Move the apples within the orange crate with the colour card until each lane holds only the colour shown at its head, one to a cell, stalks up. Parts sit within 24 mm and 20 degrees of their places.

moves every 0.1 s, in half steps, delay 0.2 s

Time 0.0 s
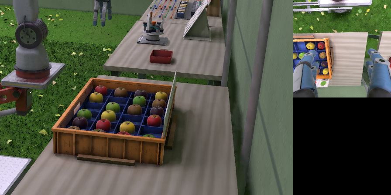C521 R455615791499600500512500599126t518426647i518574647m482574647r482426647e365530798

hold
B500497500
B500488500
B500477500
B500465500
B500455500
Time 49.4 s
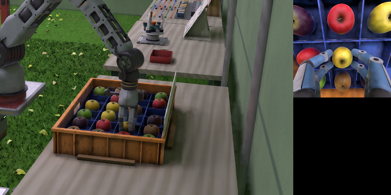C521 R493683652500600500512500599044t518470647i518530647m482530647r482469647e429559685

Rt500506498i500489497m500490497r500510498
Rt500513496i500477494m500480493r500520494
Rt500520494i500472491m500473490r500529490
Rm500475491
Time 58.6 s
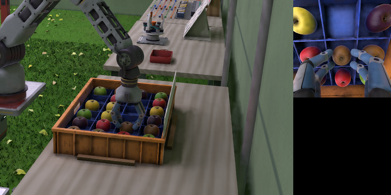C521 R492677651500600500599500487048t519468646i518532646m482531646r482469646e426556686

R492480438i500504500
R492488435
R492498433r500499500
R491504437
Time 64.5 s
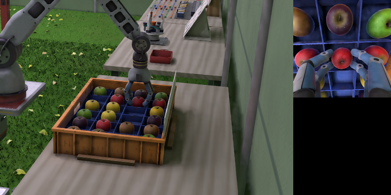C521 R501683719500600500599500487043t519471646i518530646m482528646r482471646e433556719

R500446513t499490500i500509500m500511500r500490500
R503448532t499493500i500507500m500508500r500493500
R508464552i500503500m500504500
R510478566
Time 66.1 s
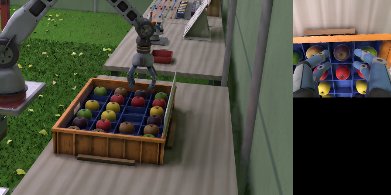C521 R504675741500600500599500487061t518462646i518538646m482539647r482462646e431554730

R500534500t500505500i500495500m500495500r500505500
R500526500t500504500i500495500m500495500r500505500
R498514499t500504500i500495500m500495500r500505500
R500506500t500504500i500495500m500495500r500505500
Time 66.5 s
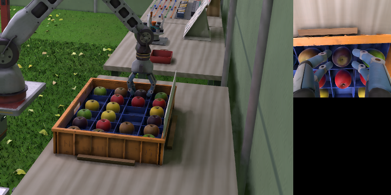C521 R504682741500600500599500487049t518468646i518533646m482533647r482468646e434557730

Rt500504500i500496500m500495500r500505500
R500502500t500504500i500501500m500495500r500500501
Ri500495499m500495499r500505499
Rt500510497i500484496m500485495r500516495
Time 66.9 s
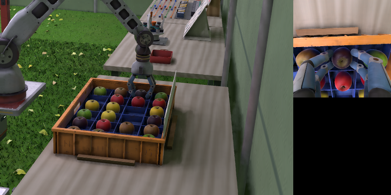C521 R504683741500600500599500487043t518471646i518530646m482529647r482470647e435558730

Rt500516495i500474492m500475491r500526491
Rt500518494i500473491m500474490r500527490
Rm500475491r500526491
R500498500
R500484500
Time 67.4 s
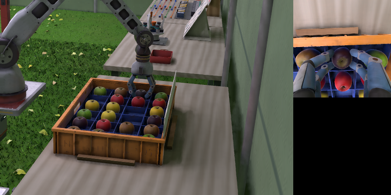C521 R504683741500600500599500487038t518473646i518527646m482526646r482473646e435558730

R500466497
R499444482
R497430462
R492434438
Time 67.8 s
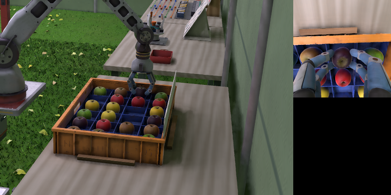C521 R504677740500600500599500487038t518473646i518527646m482526646r482473646e431555729

R490450419
R488470405
R486486401
R486496398
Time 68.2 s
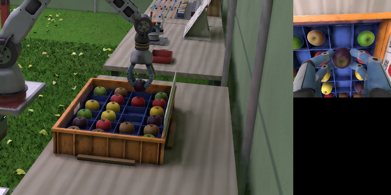C521 R502665724500600500599500487038t518473646i518527646m482526646r482473646e425549721

R487498396
R487500396
R487502399
R486510401
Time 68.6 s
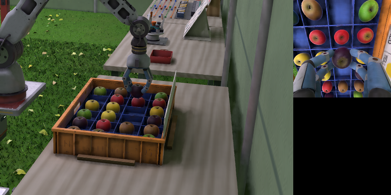C521 R499665702500600500599500487038t518473646i518527646m482526646r482473646e423548711

R488520402
R490540411
R492558425
R494566452
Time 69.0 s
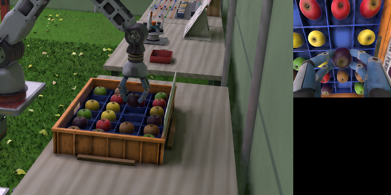C521 R496670681500600500599500487038t518473646i518527646m482526646r482473646e424550702

R496558476
R498542493
R498524499
R500510500
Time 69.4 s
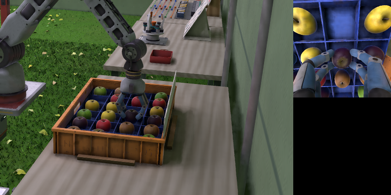C521 R495682675500600500599500487038t518473646i518527646m482526646r482473646e430555697

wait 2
R502502501t500513496i500480494m500482494r500520494
Rt500504499i500493499m500494499r500507499
Rt500499500i500501500m500501500r500500501
Rr500499500
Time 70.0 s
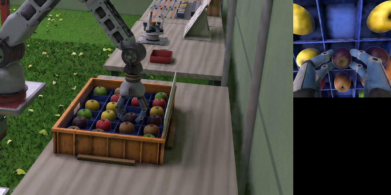C521 R495683675500600500599500487038t518473646i518528646m482526646r482472646e430556696

R500498500
R499488502t500499500i500501500m500501500r500500499
R494466501t500497500i500502500m500502500r500498500
R486448502t500493500i500507500m500508500r500493500
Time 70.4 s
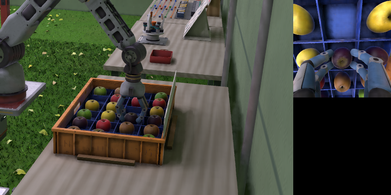C521 R495683675500600500599500487042t518471646i518529646m482528646r482470646e430556696

R466450504t500491500i500509500m500510500r500491500
R448464505r500493500
R437478506
R433488508
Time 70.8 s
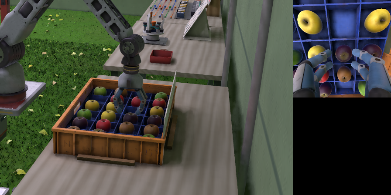C521 R490673675500600500599500487057t518463646i518536646m482536646r482463646e421549699

R431498507
R437506506
R462512503
R486512502
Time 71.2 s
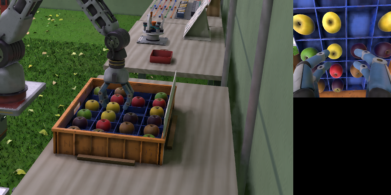C521 R476671677500600500599500487061t518461646i518539646m482538646r482461646e412543701

R500510500
hold
hold
hold
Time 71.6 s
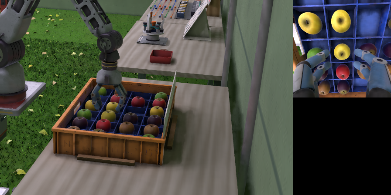C521 R473674677500600500599500487062t518461646i518539646m482539646r482461646e412543700

R500518500t500503500i500497500m500497500r500503500
R500536500t500505500i500495500m500495500r500505500
R500542500
R499534502t500505500i500495500m500495500r500505500
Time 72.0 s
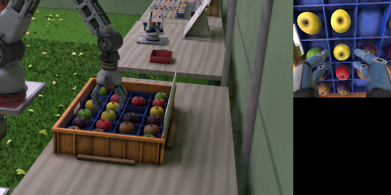C521 R473676677500600500599500487059t518463646i518538646m482537646r482462646e414544699

R500524500t500504500i500495500m500496500r500505500
R500516500t500504500m500496500r500505500
Rt500504500i500496500m500496500r500505500
R500502500t500504500i500496500m500496500r500505500
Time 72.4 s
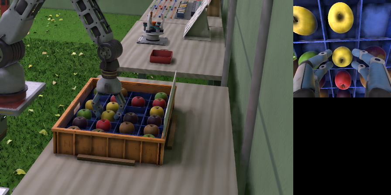C521 R473683677500600500599500487047t518469646i518532646m482532646r482468646e418547698

Rt500499500i500501500m500496500r500499500
R500500500500498500500m500496500
Rt500504499i500494499m500495499r500507499
Rt500513497i500483496m500485496r500518496
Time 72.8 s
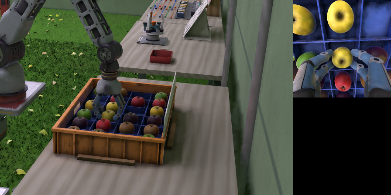C521 R473683677500600500599500487045t518470646i518531646m482529646r482470647e418547698

Rt500519495i500474492m500476492r500527492
Rt500518495i500473491m500474491r500527491
R500498500
R500486500r500525491
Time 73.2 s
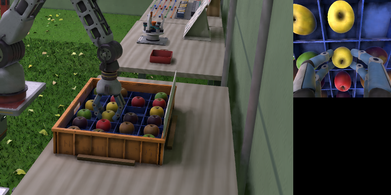C521 R473683677500600500599500488040t519473646i518529646m482526646r482473646e418547698

R503468502
R517452514
R533446526
R547454537
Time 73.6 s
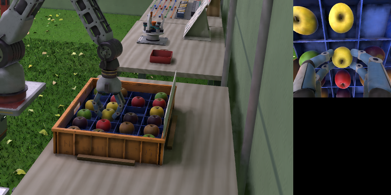C521 R473679678500600500599500488039t519473646i518528646m482526646r482473646e415545700

R557470544
R562490548
R563504549
R560520547
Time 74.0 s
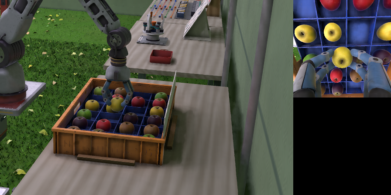C521 R484670686500600500599500488039t519473646i518528646m482526646r482473646e418545705

R554534542
R539546531
R524550518
R509540507
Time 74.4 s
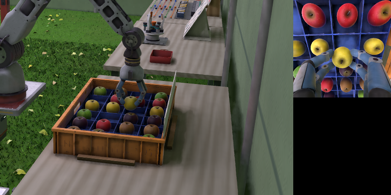C521 R496675695500600500599500488039t519473646i518528646m482526646r482473646e428552708

R503524502501500498500
R500510500
hold
hold
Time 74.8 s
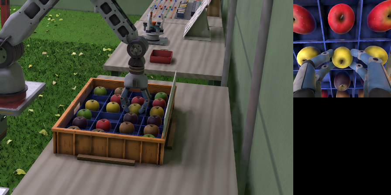C521 R498683697500600500599500488039t519473646i518528646m482526646r482473646e432555708

Rt500513496i500480494m500481494r500519494
R500502500t500504499i500493499m500493499r500507499
Rt500499500i500501500m500501500r500499500
hold
R500496500
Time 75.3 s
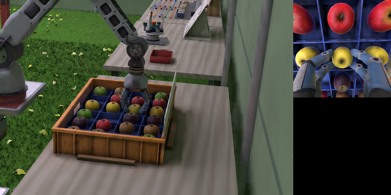C521 R498683697500600500599500488042t519472646i518530646m482527646r482472647e432555708

R498486499t500499500i500500499m500500499r500499500
R496466495t500497500i500502500m500502500r500498500
R491448485t500493500i500507500m500508500r500493500
R475448463t499491500i500509501m500511501r500490500
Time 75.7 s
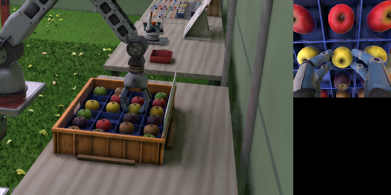C521 R498680696500600500599500488045t519470646i518531646m482528646r482470647e430553708

R458462437i500506500r500492500
R447478421
R444490419
R444498419
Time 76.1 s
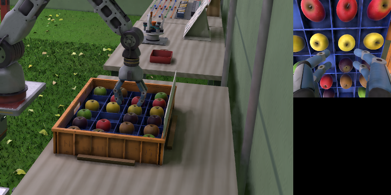C521 R490671685500600501599500488061t518461646i518539646m482538647r482462647e421547703

R445500417
R444500416
R444500419
R451504429
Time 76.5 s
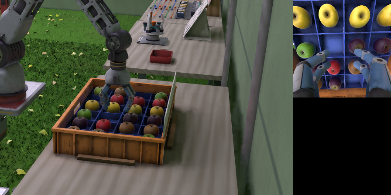C521 R478671667501600501599500488062t518461646i518539646m482539647r482461647e414545696

R463506443
R477512467
R491514488
R500510500
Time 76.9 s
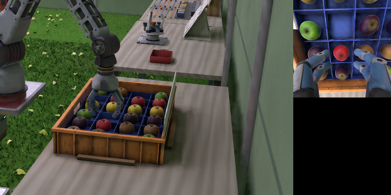C521 R470672655500600501599500488062t518461646i518539646m482539647r482461647e411545690

hold
hold
hold
R500518500t500503500i500497500m500496500r500503500
R500536500t500505500i500495500m500495500r500505500
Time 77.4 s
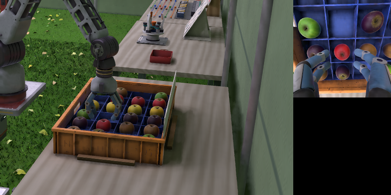C521 R470673655500600501599500488062t518461646i518539646m482539647r482461647e412546690

R500542500m500495500r500505500
R500534500t500505500i500495500m500495500r500505500
R500526500t500504500i500495500m500495500r500505500
R500516500t500504500i500495500m500495500r500505500
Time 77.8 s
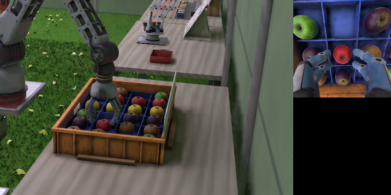C521 R470680655500600501599500488053t518466646i518535646m482534647r482465647e416549687

Rt500504500i500496500m500494500r500505500
Rt500504500i500499500m500494500r500505500
Rt500499500i500501500m500499500r500505500
Rr500505500
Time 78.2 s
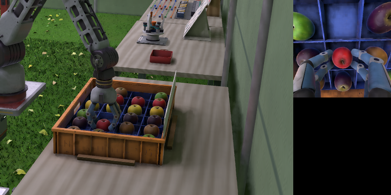C521 R470683655500600501599500488045t518470646i518531646m482529647r482471647e417549687

Rt500505499i500493499m500492498r500506499
Rt500513497i500483496m500481494r500516495
Rt500519495i500473492m500472490r500525491
Rt500519494i500474491m500472489r500527489
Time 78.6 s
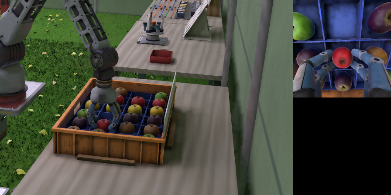C521 R470683655500600501599500488045t518470646i518531646m482529647r482473647e417549687

R501498498i500475492m500473490r500526490
R500484500
R499468504499498502500m500474491
R497448523497488500500
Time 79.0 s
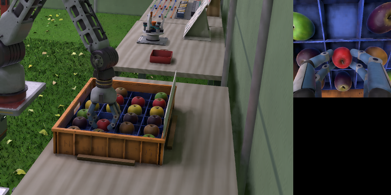C521 R470683655500600501599500488040t519472646i518528646m482526646r482475646e416549687

R493436545500474500500
R486442570500458500500
R484462586500446500500
R482480598500440500500
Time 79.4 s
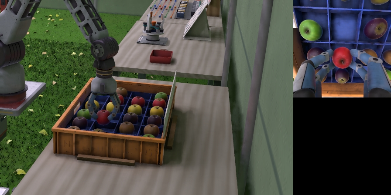C521 R469672662500600500600500501040t519472646i518528646m482526646r482475646e408542695

R481492599502440501500
R481498602502440501500
R481498602502440501500
R480500604500440500500
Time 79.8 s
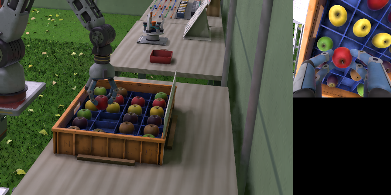C521 R465668682500600500590500543040t519472646i518528646m482526646r482475646e402538706

R480502601500442500500
R480506601502442501500
R481512599502440501500
R483530593502440501500
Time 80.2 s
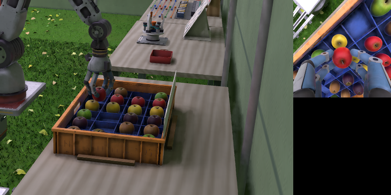C521 R461668704500600499563501578040t519472646i518528646m482526646r482475646e398535714

R485546582502442501500
R490556555503452500500
R495554529501464498500
R500542510500480500500
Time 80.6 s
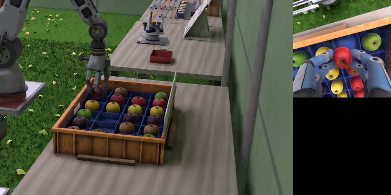C521 R457675722499600499524501597040t519472646i518528646m482526646r482475646e403537721

R499526504
hold
hold
hold
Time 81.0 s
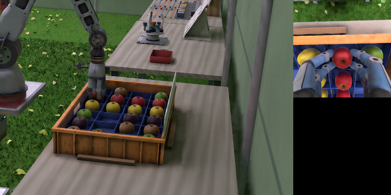C521 R457683725500600499512501599040t519472646i518528646m482526646r482475646e409540722

R498502499t500514496i500481494m500480494r500520493
R498504499t500505499i500493499m500493499r500507499
Rt500499500i500500501m500500501r500499500
R500502500i500501500m500501500
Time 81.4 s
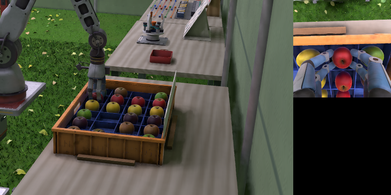C521 R457683725500600500512500599041t519472646i518529646m482527646r482475646e409540722

R500498500t500499500
R498488499r500500499
R499466494t500497500i500502500m500502500r500498500
R498448486498500499500t500493500i500506500m500508500r500491500
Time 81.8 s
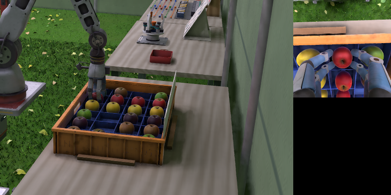C521 R457682725500600500512500599045t519470646i518531646m482529647r482473646e408539722

R494448459497500500500t500490500i500510500m500511500r500488500
R490460431496500502500t500494500i500507500r500491500
R488474415494500501500m500504500
R486486411494500501500
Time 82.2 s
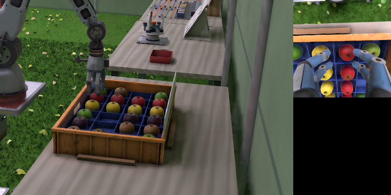C521 R455672716500600498512502599061t519461646i518538646m482538647r482463646e398535718

R487494409494500501500
R487500409494500501500
R486500408494500501500
R486502411494500501500
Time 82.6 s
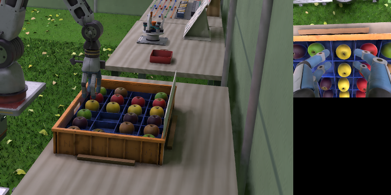C521 R453670697500600495512505599062t519461646i518539646m482539647r482462646e395535712

R487504419494500501500
R490506434494500501500
R495510461
R498512486
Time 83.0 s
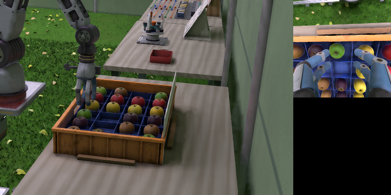C521 R450671680499600492512508599062t519461646i518539646m482539647r482461646e395535706

R500510500
hold
hold
hold
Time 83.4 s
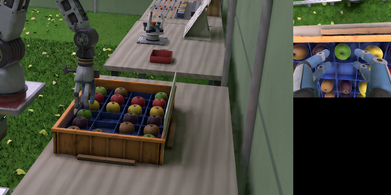C521 R450673679499600492512508599062t519461646i518539646m482539647r482461646e397536705

R501520498t500503500i500497500m500496500r500503500
R500540497t500505500i500495500m500495500r500505500
R500544497m500495500
R500536497t500505500i500495500m500495500r500505500
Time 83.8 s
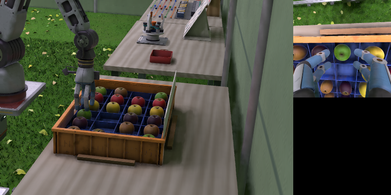C521 R450677678499600492512508599057t519463646i518537646m482536647r482464646e401537704

R500526497t500505500i500495500m500495500r500505500
R500516500t500505500i500495500m500495500r500505500
R500508500t500505500i500495500m500495500r500505500
R500504500t499500500i500495500m500495500r500505500
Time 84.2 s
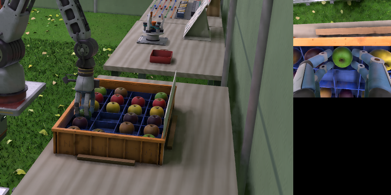C521 R450683678499600492512509599046t519469646i518531646m482530647r482469646e405540702

Ri500501500m500499500r500505500
Ri500499500r500500501
Rt500509498i500490498m500489497r500509498
Rt500516496i500479494m500478493r500519494
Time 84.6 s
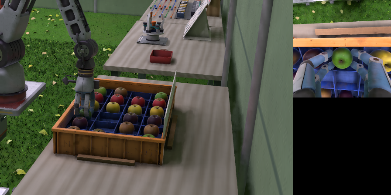C521 R450683678499600491512509599041t518471646i518528646m482527646r482474646e406540702

Rt500520494i500472491m500472490r500527490
hold
R500498500i500474491
R500484500r500524491
R503468502500502500500
R515448517500512500500
R531436535500524500500
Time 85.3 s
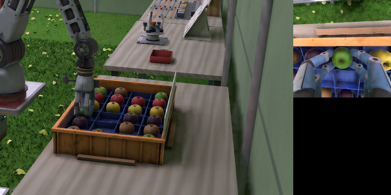C521 R450680678499600491513509599040t519471646i518528646m482526646r482475646e403539703

R548442555500538500500
R560462569500548500500
R567480577502552501500
R568492578503552500500
